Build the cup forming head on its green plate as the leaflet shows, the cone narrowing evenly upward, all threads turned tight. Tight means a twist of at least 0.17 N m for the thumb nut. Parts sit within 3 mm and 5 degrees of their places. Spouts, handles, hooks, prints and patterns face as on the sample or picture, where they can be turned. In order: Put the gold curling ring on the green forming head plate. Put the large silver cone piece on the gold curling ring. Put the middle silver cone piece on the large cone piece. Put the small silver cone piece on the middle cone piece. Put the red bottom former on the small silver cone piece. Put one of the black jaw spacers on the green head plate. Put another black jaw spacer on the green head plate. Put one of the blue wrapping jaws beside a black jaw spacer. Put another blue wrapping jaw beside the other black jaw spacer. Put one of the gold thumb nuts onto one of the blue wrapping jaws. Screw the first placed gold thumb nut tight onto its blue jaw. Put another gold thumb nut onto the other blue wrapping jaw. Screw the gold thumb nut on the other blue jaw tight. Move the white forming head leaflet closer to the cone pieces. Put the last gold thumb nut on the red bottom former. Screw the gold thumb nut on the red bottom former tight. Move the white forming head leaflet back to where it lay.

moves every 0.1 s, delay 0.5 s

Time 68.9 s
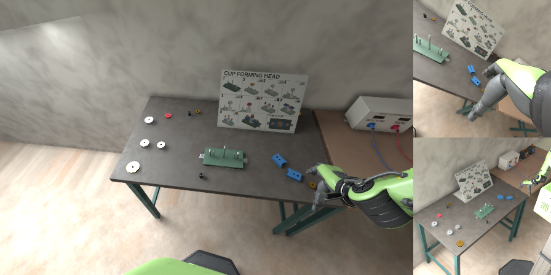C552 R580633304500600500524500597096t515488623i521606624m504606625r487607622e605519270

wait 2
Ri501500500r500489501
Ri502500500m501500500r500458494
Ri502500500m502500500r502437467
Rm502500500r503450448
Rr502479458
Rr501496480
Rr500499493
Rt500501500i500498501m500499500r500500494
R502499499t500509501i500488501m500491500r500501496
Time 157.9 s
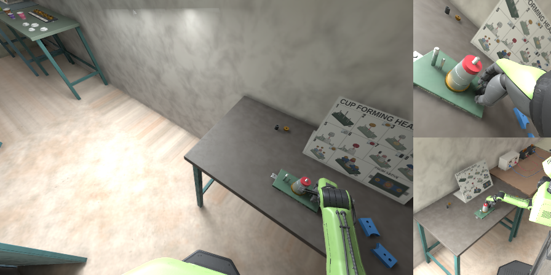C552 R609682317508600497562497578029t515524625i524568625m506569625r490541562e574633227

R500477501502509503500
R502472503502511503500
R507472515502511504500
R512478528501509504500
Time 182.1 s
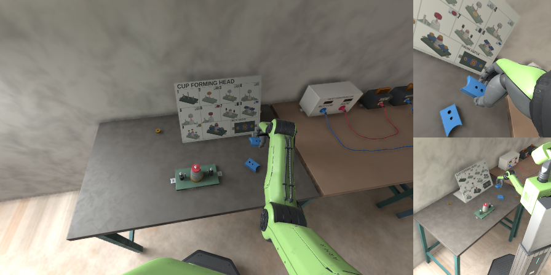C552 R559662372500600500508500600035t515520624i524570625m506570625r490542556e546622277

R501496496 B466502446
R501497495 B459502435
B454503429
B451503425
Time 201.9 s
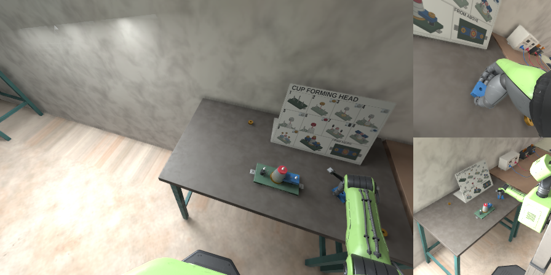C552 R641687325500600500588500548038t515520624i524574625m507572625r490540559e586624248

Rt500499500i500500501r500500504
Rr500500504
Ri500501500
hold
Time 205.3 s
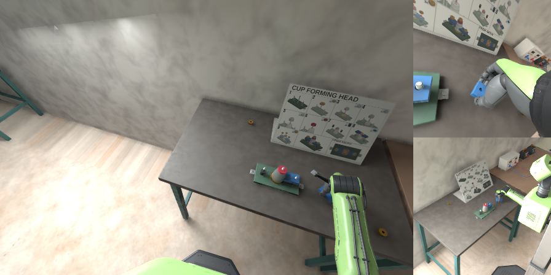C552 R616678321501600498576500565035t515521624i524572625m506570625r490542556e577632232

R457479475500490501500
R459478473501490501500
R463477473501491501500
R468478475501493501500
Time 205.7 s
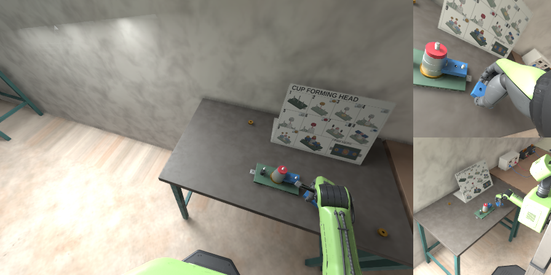C552 R596672313501600498564501577035t515521624i524572625m506570625r490542556e569635221

R476482480501495501500
R483487486500496501500
R490492492500497500500
R495497497
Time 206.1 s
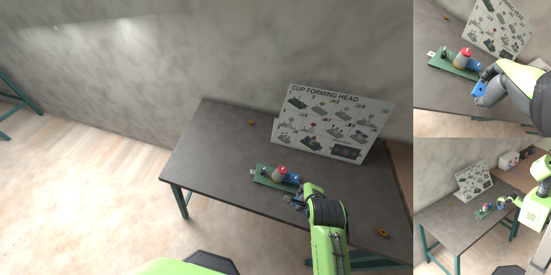C552 R579663302501600499552500585035t515521624i524572625m506570625r490542556e561636209

hold
hold
hold
B504500502
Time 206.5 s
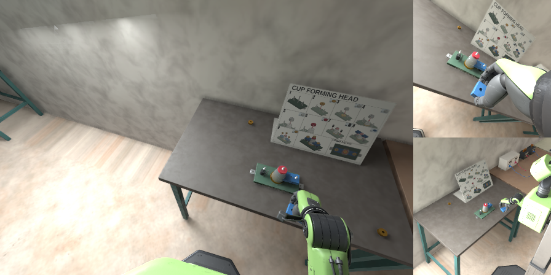C551 R570656294500600500546500589035t515521624i524572625m506570625r490542556e556635204

B515500508
B530501519
B545501531
B555502537
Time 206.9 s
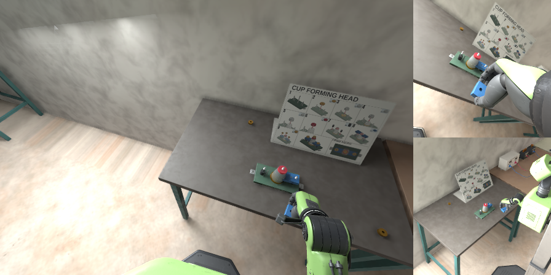C552 R570656294500600500545500589035t515521624i524572625m506570625r490542556e556635203

R500501504499500500500 B560502538
B558503538
B551502533
Rt503520495r500501500 B539502525
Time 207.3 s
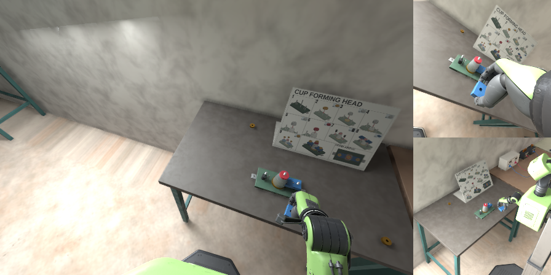C551 R570656295500600501545499589035t515521624i524572625m506570625r490542556e556636205

B524501514
hold
hold
hold
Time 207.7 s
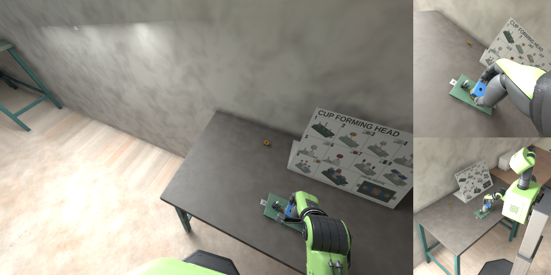C552 R569656294500600500545500589035t515521624i524572625m506570625r490542556e555636203

R500499499
hold
hold
hold
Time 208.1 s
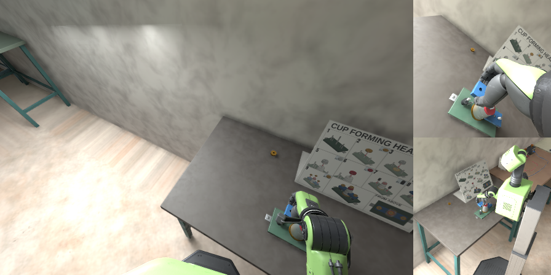C552 R570656294500600500545500589035t515521624i524572625m506570625r490543556e555636203

hold
R499505499500499500500
R499512500
R499516499500498500500
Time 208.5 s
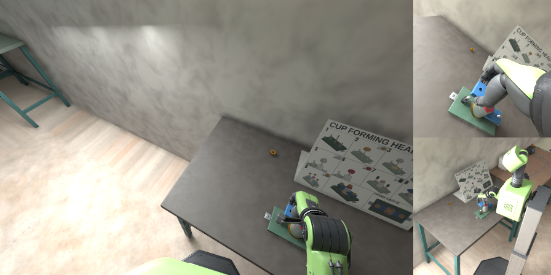C552 R570656294500600500545500589035t515521624i524572625m506570625r490543556e555636203

R499513499
R499508498
hold
hold
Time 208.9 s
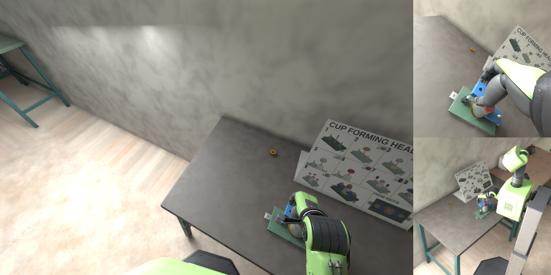C552 R569658294500600500544500590035t515521624i524572625m506570625r490543556e555635203

hold
hold
R499505501500498499500
R499511502499497499500
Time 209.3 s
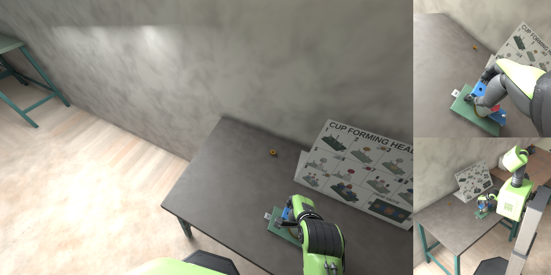C552 R569662293500600500543500590035t515521624i524572625m506570625r490543556e554635200

R500515502499497499500
R500514502499497499500
R500511500
R500508500t501520495m500492498
R500507500
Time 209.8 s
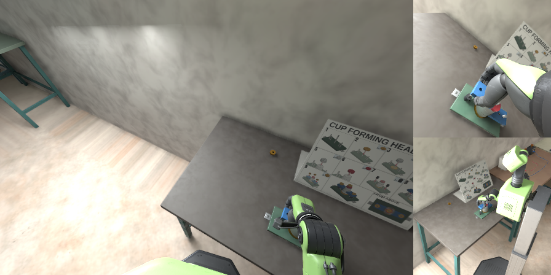C552 R569664294501600500541500591035t515521624i524572625m506570625r490543556e553635200

R500507500
R500504500
hold
hold
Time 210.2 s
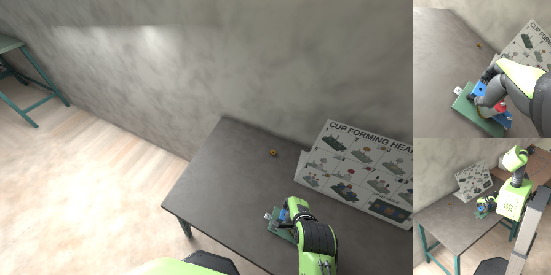C552 R569669294502600499539500592035t515521624i524572625m506570625r490543556e552635200

R500503500
R500506500501500500500
R499508500
R499507500
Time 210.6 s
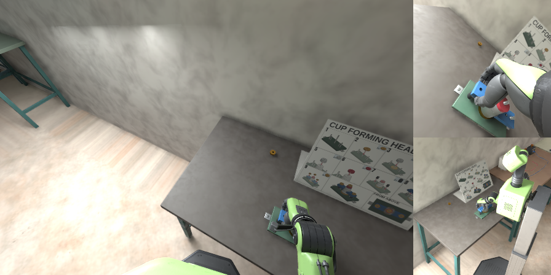C552 R569671294501600499538500592035t514521624i524572625m506571625r490543556e552635200

R500504500
R500502500
hold
R500500500500500500500
hold
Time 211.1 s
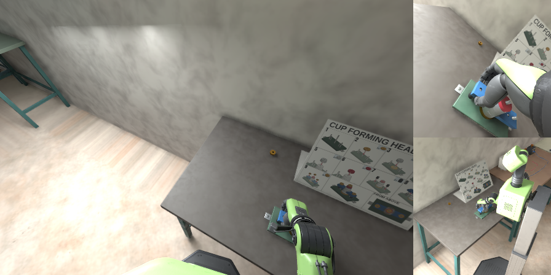C552 R569673294501600500538500592035t514521624i524572625m506571625r490543556e551635199

R500502500
R500504500
R500506500
R500505500
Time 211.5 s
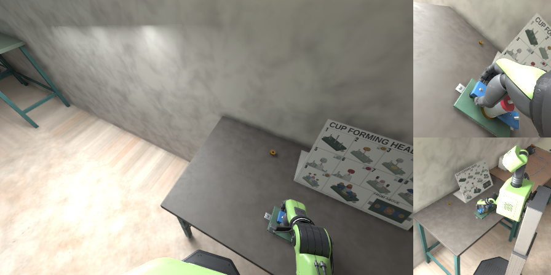C552 R569675294501600500538500592035t514521624i524572625m506571625r490543556e551635199

R500503500
hold
Rt503520495m500491497
hold
Rt503515497i499492499m500493498
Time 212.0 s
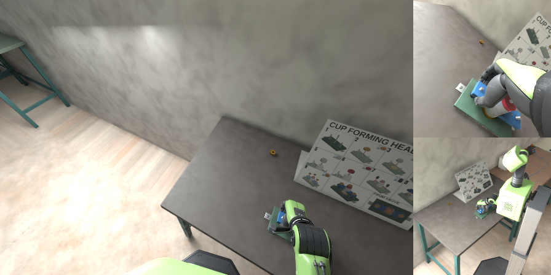C552 R569677294501600500538500592035t514521624i524572625m506571625r490543556e551635199

Rt500505499i500497499m500498499
Rt499499500i500501500m500501500
Rt499498500i500502500m500502500
Rt500497500i500503500m500503500
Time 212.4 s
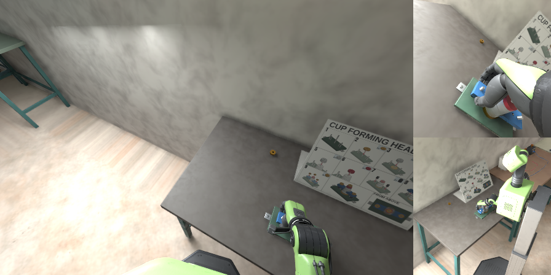C552 R569677294501600500538500592035t515521624i524572625m507571625r490543556e551635198

R500501500t500496500i500504500m500504500
Rt500496500i500504500m500506500r500498504
Rr500499505
Rr500499505
